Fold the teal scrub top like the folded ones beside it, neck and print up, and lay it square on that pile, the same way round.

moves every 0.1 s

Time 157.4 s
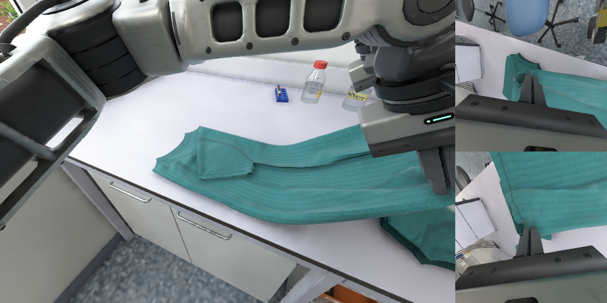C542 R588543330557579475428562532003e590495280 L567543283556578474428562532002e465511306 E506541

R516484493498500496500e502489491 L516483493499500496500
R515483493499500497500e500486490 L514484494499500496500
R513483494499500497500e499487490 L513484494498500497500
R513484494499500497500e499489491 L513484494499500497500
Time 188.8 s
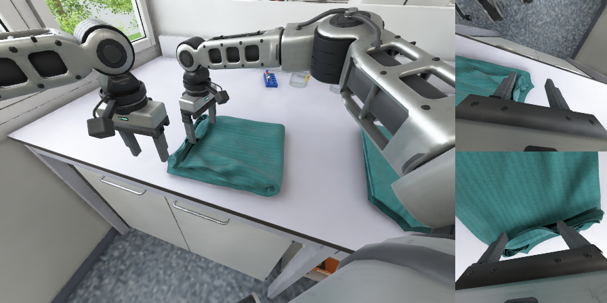C545 R481585360500600499452500412098e544520328 L456573321499600500403499525060e405518270 E476545

R499480504500506500500
R499482504500505500500
R500489502500503500500
R500496501
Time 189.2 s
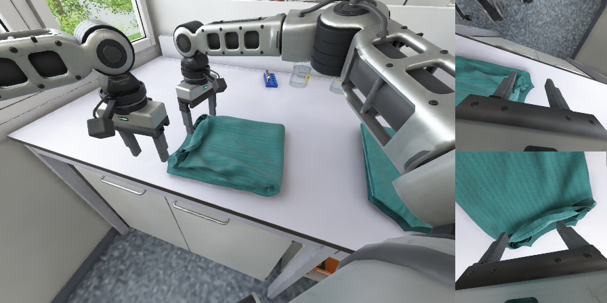C545 R481579361500600499447500415098e544517328 L456573321499600500403499525060e405518270 E476545

hold
hold
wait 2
R500500502501503500500 L501500501500499499500
R500500504501506500500 L502500503
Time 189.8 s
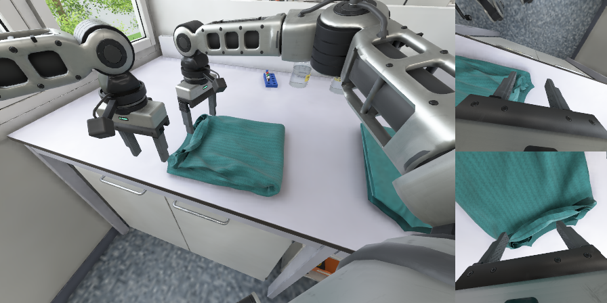C545 R481579362500600500446500416098e544517328 L456573321500600500403500524060e405518270 E476545

R499499506502508501500 L502500504
R499499507502509501497 L503500504501500499500
R499499508502510500500 L503501504
R499500508502511500500 L503501505501500499503
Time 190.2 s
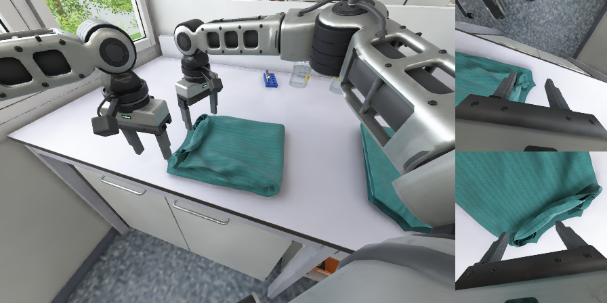C545 R480579365500600503435502424095e543517328 L458573322501600501403501524060e406519271 E476545

R499500508502512501500 L503501506
R500499509503514501497 L503501506501500499500
R499499509503515501500 L504502506501499499500
R499499510503515501500e496497499 L504502506501499499500
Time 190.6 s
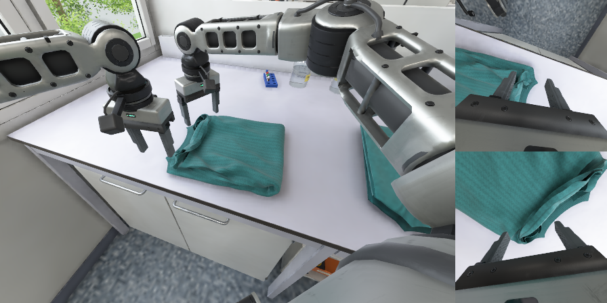C545 R480578368499600507421504439092e542517327 L459573325503600502403502523060e408520272 E476545

R499500510503515501500e495497499 L504502507502500499500
R499499510504516501496e495497499 L504503507502500498500
R499500509504517501500e495497499 L504504506
R499500510504517501500e495499499 L504504506501499499500
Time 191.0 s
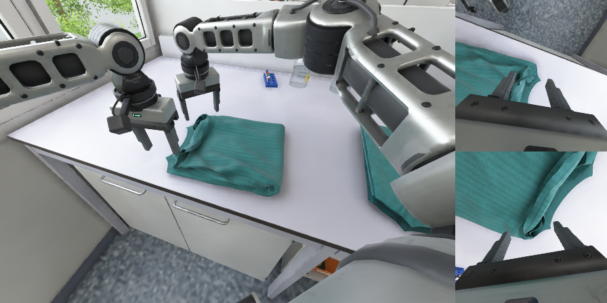C545 R480578373500599512409505460088e540516327 L461575328505600504403504523063e409521273 E476545

R499500509503517501500 L504504507502499499500
R500500508503518501496 L504504507502500498503
R500500508504518501500 L504504506501500498500
R500500508504517501500 L504504506501499498500e503500502
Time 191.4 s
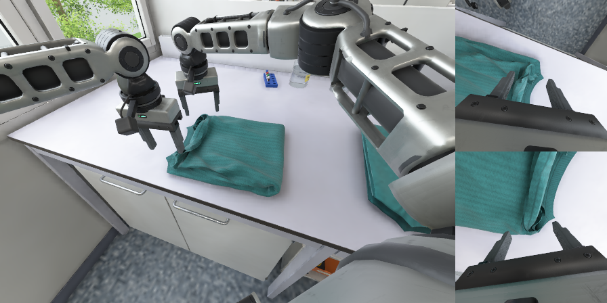C545 R479578376502599517401505486084e537516327 L463576331507600506403505522066e410522274 E476545

R500500507503516501500 L503504506
R499500506503515500500 L503504505501500499500
R499502505502511500500 L503505505
R499503505502507499497 L502506505501500500500
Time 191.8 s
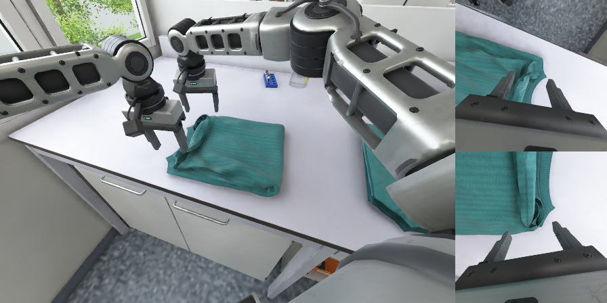C545 R479579379506598520400504507084e534517326 L464579333509599507403507522066e412523275 E476545

R501505505502506499500 L502507504
R500507503501505499500 L502507503
R500508503501505500500 L501507503
R500508503501505499500 L501507503
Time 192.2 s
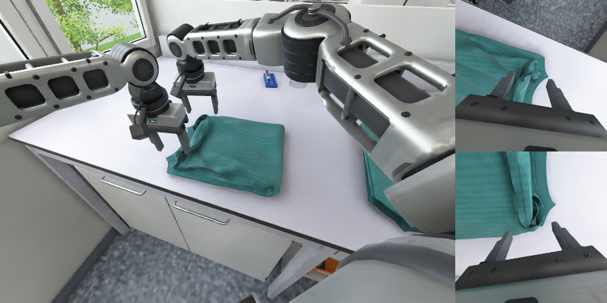C545 R479582381508597521401505516081e531519326 L465582335508599508403506522066e413525276 E476545

R500507503501504499500 L502507503
R499506502501503500500 L502507502
R500505502501503500500 L501506502
R500504501501503499500 L500504502
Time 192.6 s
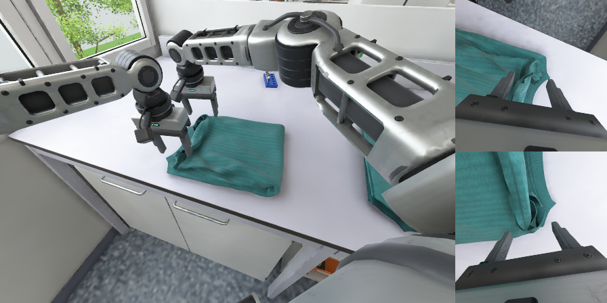C545 R479584382510597522402506521081e529520326 L465585336508599508403506522066e414526276 E476545

R500503501 L500502501
R500501500
R500500500
hold
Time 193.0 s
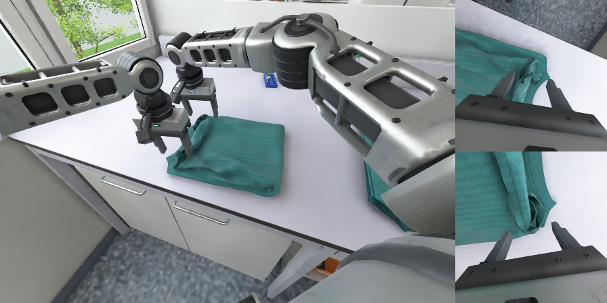C545 R479585382512597522403506523081e529521326 L465585336508599508403506522066e414527276 E476545

hold
R500502500 L500502500
R500504500500500501497 L500504500500500500497
R500506500 L500506500
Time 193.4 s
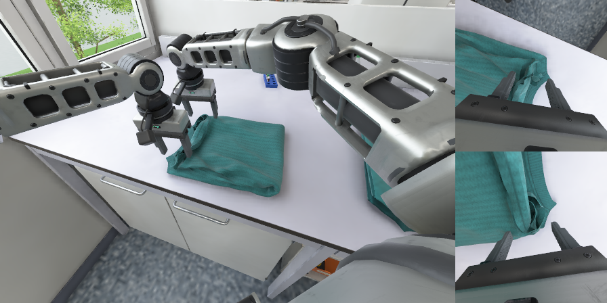C545 R479586382511597522403506523078e529521326 L465586336508599508403506522063e414527276 E476545

R500507500 L501507500
R499508500 L501509501
R499509500 L500509501500500500497
R499509500499500500500 L500508501
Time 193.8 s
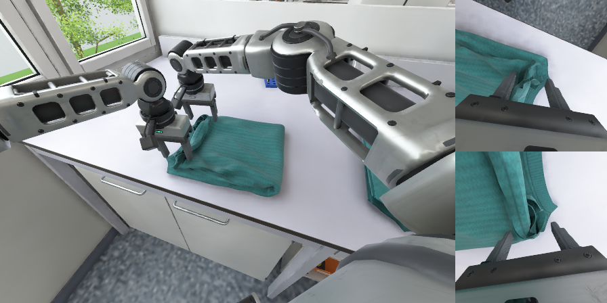C545 R479589382511597522403506523078e529523326 L466589336508599508403506522060e415529277 E476545

R500508500499500500492 L500508500501500500497
R499507500 L500508500
R499507501500500500492 L500507500500500500496
R498507501 L500506501
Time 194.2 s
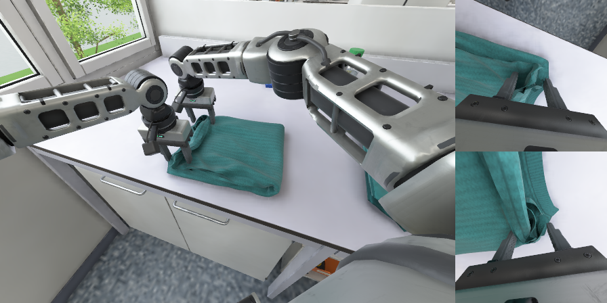C545 R479593382511597521403506523062e528525326 L466593336508599508403506522053e415531277 E476545

R497506501501500500492 L500506501500500500497
R497504501 L500505501
R498504502500500500497 L500504501500500500497
R498503501 L499503500
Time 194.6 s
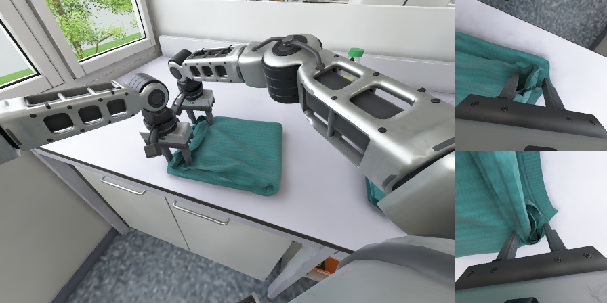C545 R477595383511597522403506523051e526527325 L466595337508599509403506522047e415532277 E476545

R498503501 L499502500
hold
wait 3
L500502500
R500503501
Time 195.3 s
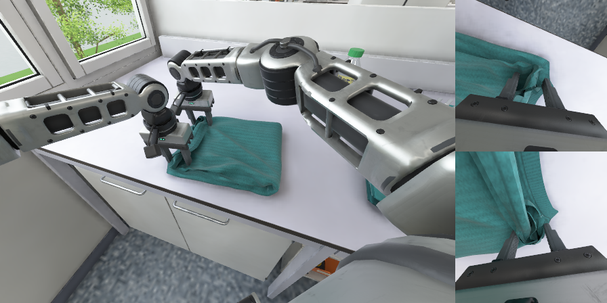C545 R477595383511597522403506523052e525528325 L466595337508599509403506522047e415533277 E476545

R500504501 L500503501
L500503501
hold
R500504501 L500503501
hold
L500503500
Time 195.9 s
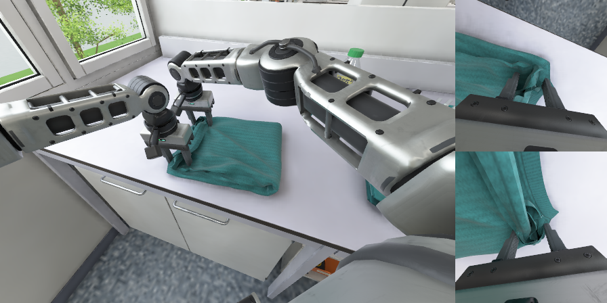C545 R477595383511597522403506523052e525528325 L466596337509599509403507522047e415533277 E476545

R500505502 L500504501
hold
R499504501
hold
hold
R500505501
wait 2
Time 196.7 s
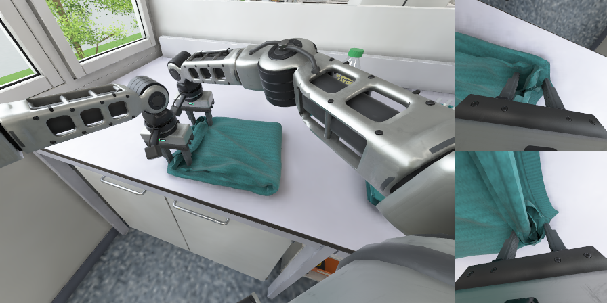C545 R477595383511597522403506523052e524528325 L466596337509599509403507522047e415533277 E476545

hold
R500505502500500501492 L500504501500500501495
hold
R499505501
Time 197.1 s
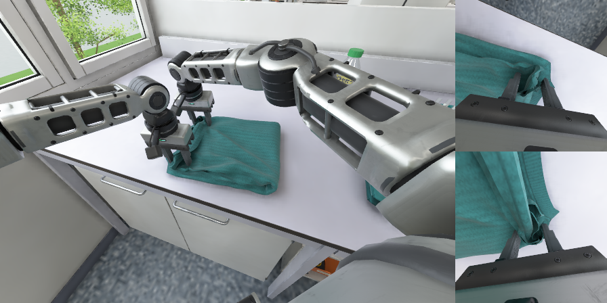C545 R477595383511597522403506523044e524528325 L466596337509599509403507522042e415533277 E476545

hold
R499505501500499501494 L499504500500500500493
hold
R499505501500500501493 L498505501500500501494
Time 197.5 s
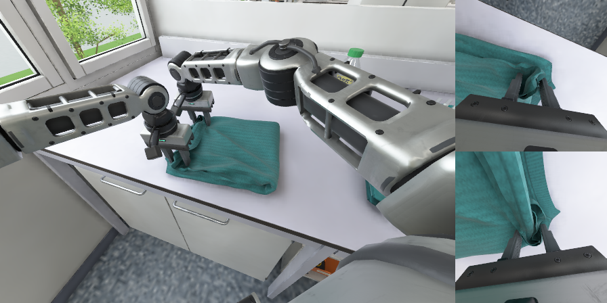C545 R477595383511597522403506522039e524528325 L466596337509599509403507522035e415533277 E476545

R500504501
R500505501500500500493 L498505501499500501493
R499505501
R499504501499500501493 L498505500500500501493
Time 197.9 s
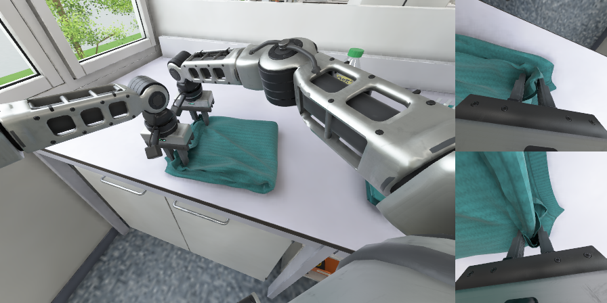C545 R477595383511597522403506523019e524528325 L466596337509599508403507522018e415533277 E476545

hold
R499505501500500501492 L498505501500500501493
R499505500500500500500
R500505500500500500495 L498504500499500501495
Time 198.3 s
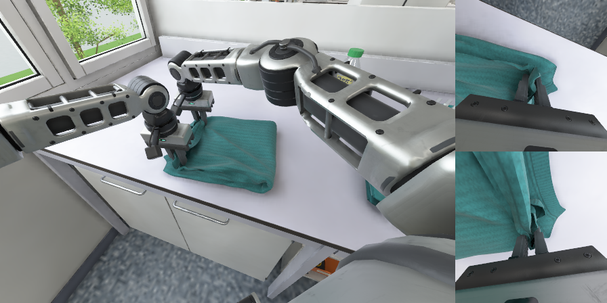C545 R477595383511597522403506523008e525528325 L466596337509599509403507522008e415533277 E476545

hold
L499505500
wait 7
L498504500
hold
L499505500
R501506501
R501505501
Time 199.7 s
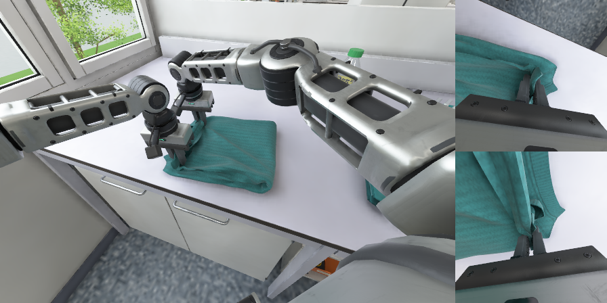C545 R477595383510597522403505523008e525528325 L466596337509599509403507522008e415533277 E476545

hold
hold
hold
hold
hold
R501506501
hold
R500505501
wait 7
R501505500
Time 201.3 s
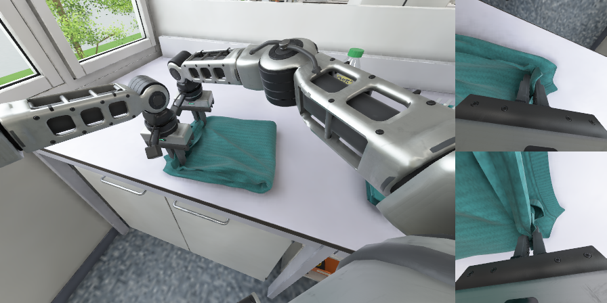C545 R477595383511597522403505523008e524528325 L466596337509599509403507522008e415533277 E476545

hold
hold
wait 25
R500503501499500500497 L498503500500500501497
R500502501499500500510 L498501500500501501510
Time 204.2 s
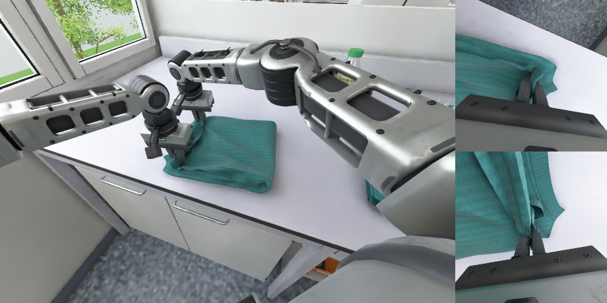C545 R477595383510597522403505522006e525528325 L466595337508599509403506522007e415533277 E476545

R501501500499500499503 L498500500500501501503
R501499500500500499514 L499499500499500501511
R499498501 L499498500
R498499501501500501520 L498498501500500500516
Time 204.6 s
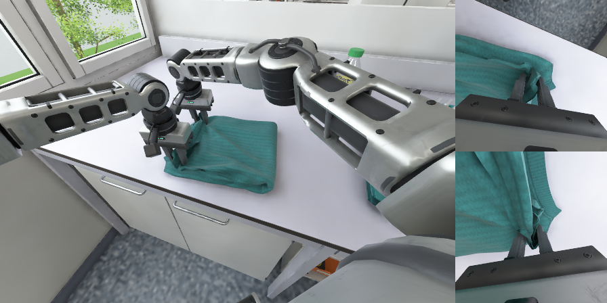C545 R477594383511597522403506522034e524528325 L465595337507599508403506522034e415532277 E476545

R496499501502500501500 L497499501
R496499502502500501507 L498499501500500500507
R496500502 L498500501
R497501502501500500500 L498500500
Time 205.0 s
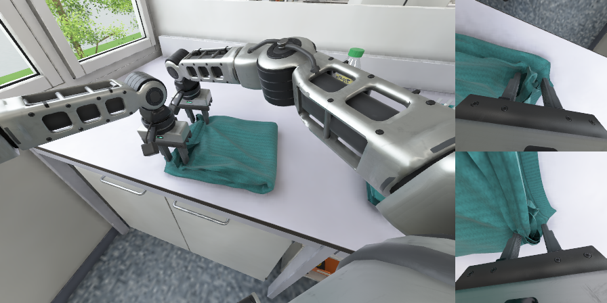C545 R475594384510597524403505523042e524528325 L464594337508599508403506522042e415532277 E476545

R497500501
hold
hold
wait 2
R502501500 L501501501 B500500501
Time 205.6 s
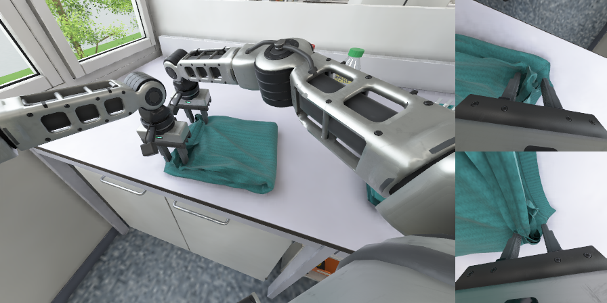C545 R475594384510596524403505522042e523528324 L464594337508599508403506522042e415532277 E476545

R504501501 L502501501500501500500 B500500504
R505500501 L503500501 B500500507
R505500501500501500500 L504500502500501500500 B500500511
R508500501500502500500 L506500502500502500500 B500500515
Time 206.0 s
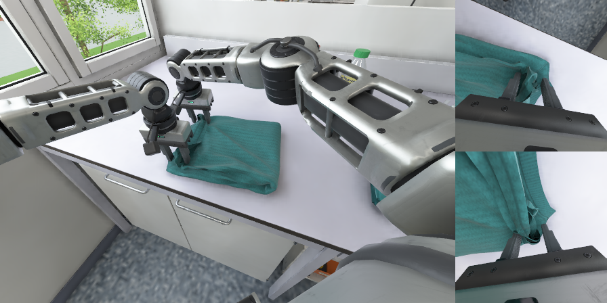C545 R477594384510596524403505523042e525528325 L466594338508599508403506524042e416532278 E476545

R511501502500502500500 L508501502500502500500 B500500518
R514500502500502500500 L510500503500502500500 B500500519
R517500502500503500500 L512500504500503500500 B500500520
R520501503500504501500 L514500504500504500500 B500500521
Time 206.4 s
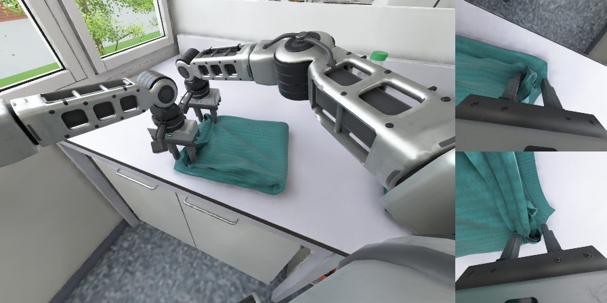C545 R484594385511596524404505527042e531526326 L470594339508599507404506528042e420533279 E476545

R521501503500504501500 L515501504500504500500 B500500522
R521500502500504500500 L516500504500504500500 B500500521
R521500502500504500500 L516500504501504500500 B500500520
R522501502500504500500e517494502 L516500504501504500500 B500500518
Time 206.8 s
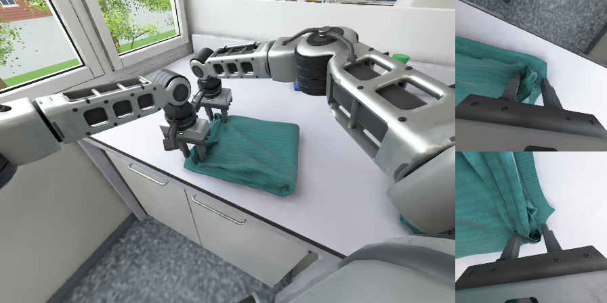C545 R492594386512596524405504532042e539525328 L476594340509599507406506533042e426533281 E476545

R521501501500504500500 L515500504500503500500 B500500515
R519500501500503500500 L514500503500503500500 B500500512
R518500501499503500500 L512500502500503500500 B500500508
R515500500 L510500502 B500500505
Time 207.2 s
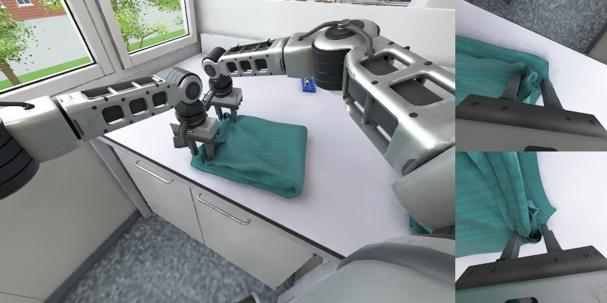C545 R501594387513597522407504537042e546523329 L483594342509599507408506538041e431534282 E476545

R511500500500502500500 L509500501500502500500
R508501500 L506501501
R507501500500501500500 L505501501500501500500
hold
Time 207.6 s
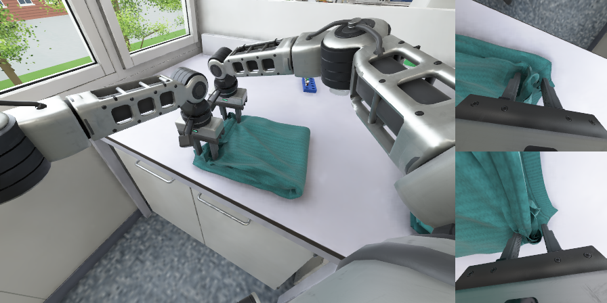C545 R504594386514596522408504539042e550523329 L485594342509599507408506539041e434534283 E476545

hold
R500500500
L500500500
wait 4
R500500500498500500500 L500500500499500500500
R500500501496500500503 L500500500498500499503
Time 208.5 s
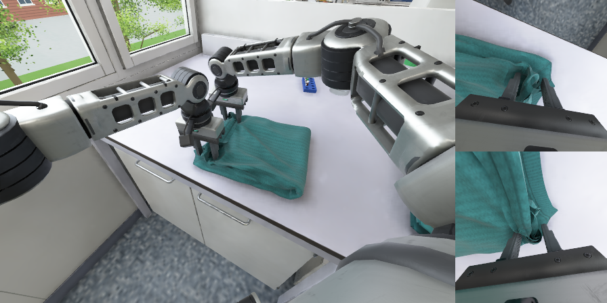C545 R504594386514597521408505539042e549523329 L485594342509599506408506539041e435534283 E476545

R499501502494501500503 L500501501498500499500
R499501501493501500500 L500501501498500499500
R499501501492500501500 L500500500497501499500
R499501501491500501500 L500500500497501499503
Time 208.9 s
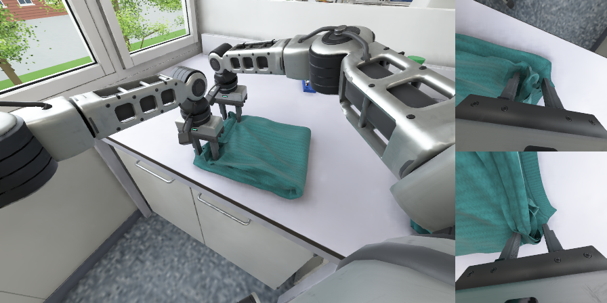C545 R504594387513598511408508539045e545526329 L485594342511599502409509540044e436535283 E476545

R500502500493501500500 L500501500497500499500
R499501500495501500500 L499502500
R499502500 L499502500499500500500
R499503500 L500502501
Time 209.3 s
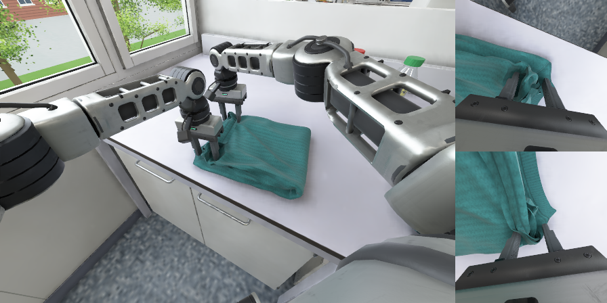C545 R504594387513599503409511539045e539528328 L485595342512599500409511539047e438535283 E476545

R500504500 L500503501
R500503500
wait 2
L500501500
R500502500 L500502500
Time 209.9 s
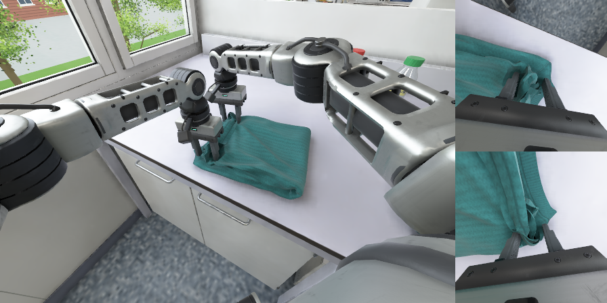C545 R504595387513599503409511539045e539529328 L485595342512599499409511539048e438536283 E476545

R500503500 L500503500
R500504501 L500503500
L500503500
L500504500
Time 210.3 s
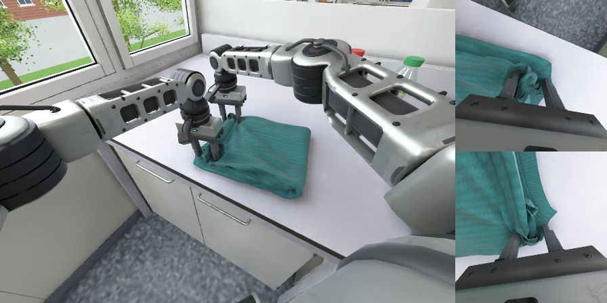C545 R504596387513599503409511539045e539529329 L485596342512599500409511539047e438536284 E476545

R500504500
hold
L500504500
R500504501
hold
R500505500
hold
R500504501 L500505500
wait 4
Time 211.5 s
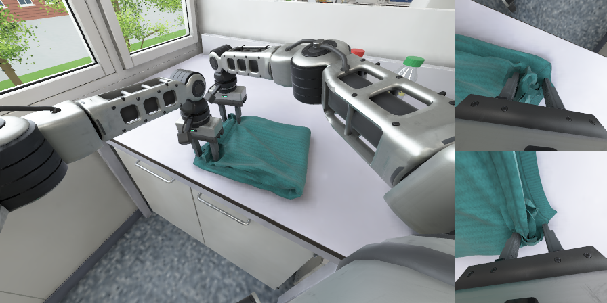C545 R504596387513599503409511539045e539529329 L485596343512599500409511539047e438536284 E476545

R500504500500500500497 L500504500500500500494
R501504500 L501504500499500500500
R501505500499500499495 L502505500499500499495
R502504500 L503504499499500499500
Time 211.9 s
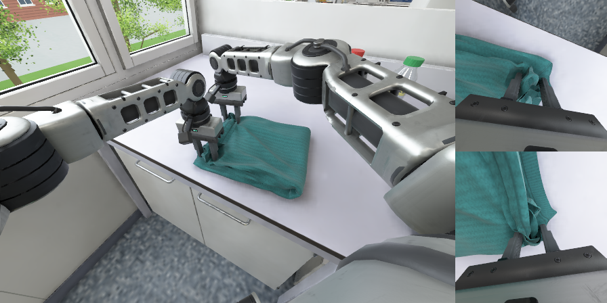C545 R504596387515599503409512539038e538530329 L486596343513599499409512539037e438537284 E476545

R501504500499500499496 L502504499499500499496
R502504500 L503505499499500499500
R503505500500500499496 L502504499499500499496
R503504500499500498500 L503504499499500498500
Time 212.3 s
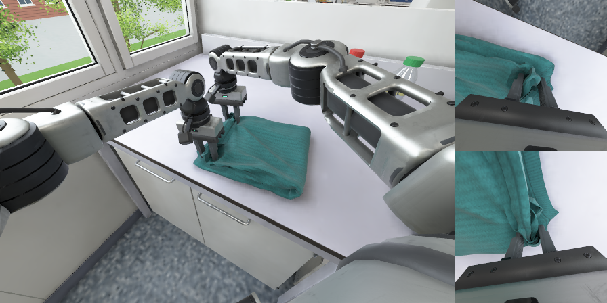C545 R505596387516599502409514539030e538530329 L486596342515599498409514539030e438537284 E476545

R503504500499501498495 L503505499499500498496
R503504500 L503504499499500498500
R503504500499500498500 L502504499498500499500
L502504499498500499500
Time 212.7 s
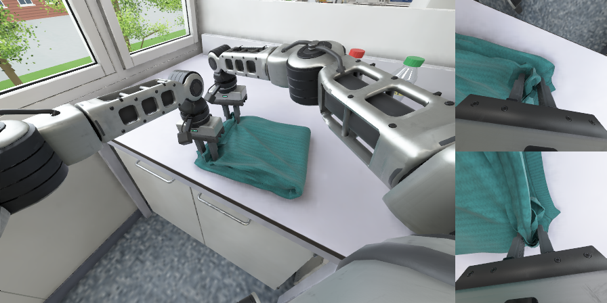C545 R506596386519598501410517539025e536530328 L487596342518598497410517539026e438537283 E476545

hold
hold
R501505501502500501507 L499504500501500502508
R499504502504499502514 L497504501502500504516
